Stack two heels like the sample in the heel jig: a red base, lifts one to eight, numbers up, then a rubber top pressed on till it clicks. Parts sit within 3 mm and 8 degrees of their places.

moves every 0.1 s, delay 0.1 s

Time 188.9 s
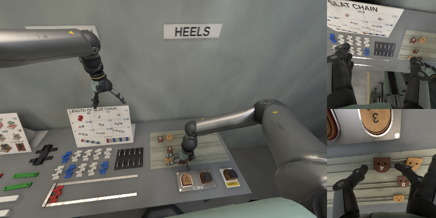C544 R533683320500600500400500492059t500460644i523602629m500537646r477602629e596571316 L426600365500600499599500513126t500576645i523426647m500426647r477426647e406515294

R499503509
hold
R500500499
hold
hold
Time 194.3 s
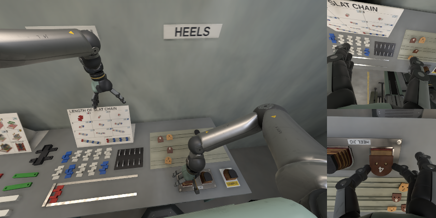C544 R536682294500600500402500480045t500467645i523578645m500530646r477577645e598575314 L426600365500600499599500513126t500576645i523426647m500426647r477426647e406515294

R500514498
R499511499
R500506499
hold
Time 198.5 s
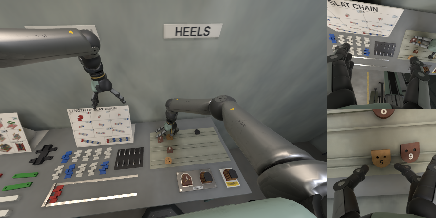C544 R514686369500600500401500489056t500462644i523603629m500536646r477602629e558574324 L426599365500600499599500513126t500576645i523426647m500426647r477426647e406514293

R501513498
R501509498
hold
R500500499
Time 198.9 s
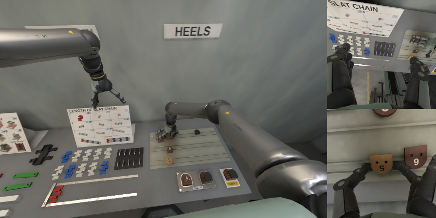C544 R514692369500600500401500488056t500462644i523603629m500536646r477602629e556578323 L426599365500600499599500513126t500576645i523426647m500426647r477426647e406514293

hold
hold
Rt500501500m500499500
Rt500505500m500495500
hold
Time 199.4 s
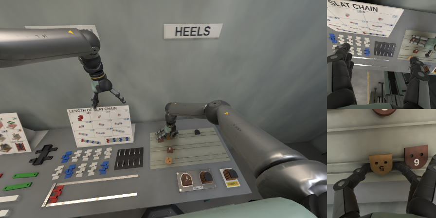C544 R514692369500600500401500488056t500462644i523603629m500536646r477602629e555578323 L426599365500600499599500513126t500576645i523426647m500426647r477426647e406514293

R501499498m500495500
Rt500504500m500495500
Rt500504500m500495500
Rt500500501m500500501
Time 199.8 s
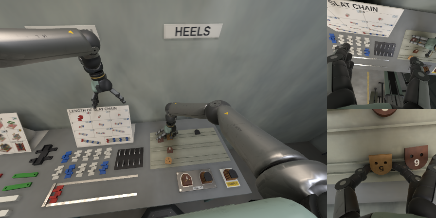C544 R514692369500600500401500488046t500467645i523603629m500530646r477602629e556578323 L426599365500600499599500513126t500576645i523426647m500426647r477426647e406514293

Rt500505499i500499501m500491498r500498501
Rt500512498i500496504m500482495r500494505
Rt500517496i500492506m500475492r500494505
R501498498i500492506m500477493r500494505
R501492497t500518495i500494505m500476492r500494505
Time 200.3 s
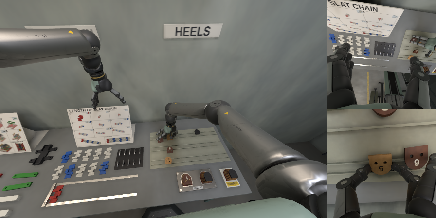C544 R514692369500600500401500488043t500468645i523597634m500528646r477597634e556578323 L426599365500600499599500513126t500576645i523426647m500426647r477426647e406514293

R503484493i500493504r500493505
R507480479i500493504r500493504
R513480464i500493504m500475492r500493504e536484502
R516484453i500493504r500493504e539487499
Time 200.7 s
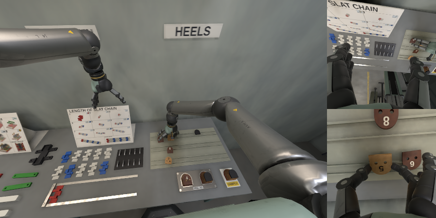C544 R516686363500600500401500488042t500469645i523588639m500528646r477589639e563574324 L426599365500600499599500513126t500576645i523426647m500426647r477426647e407514293

R517490449i500493504r500493504e538492495
R517492448i500493504r500493504
R517493447i500494503r500494503
R516493447499501500500
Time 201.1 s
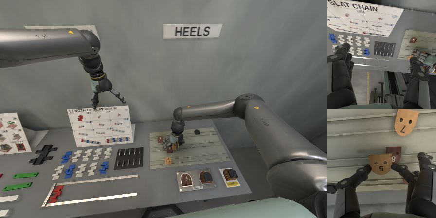C544 R523682341500600501401500488042t500469645i523581644m500528646r477581644e580570322 L426599365500600499599500513126t500576645i523426647m500426647r477426647e406514294

R517493447
R517493447e522498492
R517493447
R516494448
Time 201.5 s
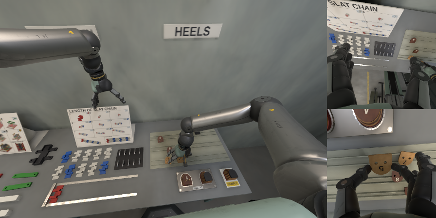C544 R530679319500600500401500489042t500469645i523578645m500528646r477579645e592570318 L426599365500600499599500513126t500576645i523426647m500426647r477426647e406514294

R515496451
R512498463
R508500476
R503500488
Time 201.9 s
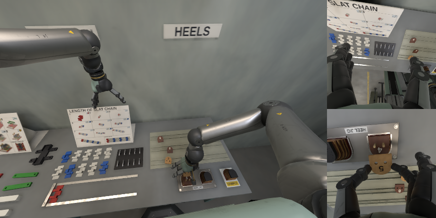C544 R535677301500600500401500489042t500469645i523578645m500528646r477579645e599572315 L426599365500600499599500513126t500576645i523426647m500426647r477426647e406514294

hold
hold
hold
R501501495e497499501
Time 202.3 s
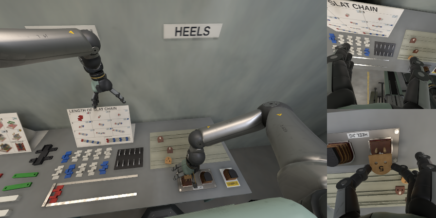C544 R536677299500600500401500489042t500469645i523578645m500528646r477579645e599572314 L426599365500600499599500513126t500576645i523426647m500426647r477426647e407515294

R501502490
R500503488500501500500
R500503488
R500503492
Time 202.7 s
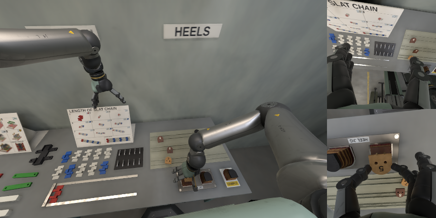C544 R536679295500600500401500490042t500469645i523578645m500528646r477579645e599573314 L426599365500600499599500513126t500576645i523426647m500426647r477426647e406515294

R500503497
R500503499
R500502499
R500503499
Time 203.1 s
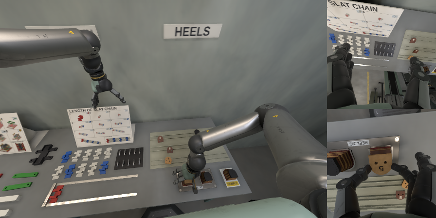C544 R536680294500600500401500490042t500469645i523578645m500528646r477579645e598575314 L426599365500600499599500513126t500576645i523426647m500426647r477426647e406515294

R500503499
R500502499
hold
hold
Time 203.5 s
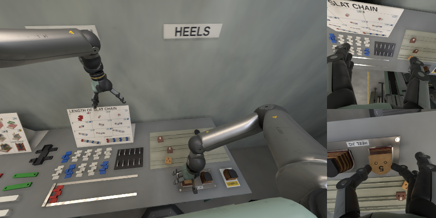C544 R536682294500600500401500490042t500469645i523578645m500528646r477579645e598575314 L426599365500600499599500513126t500576645i523426647m500426647r477426647e406515294

hold
R500505499
R500510499
R500511499
R500509500
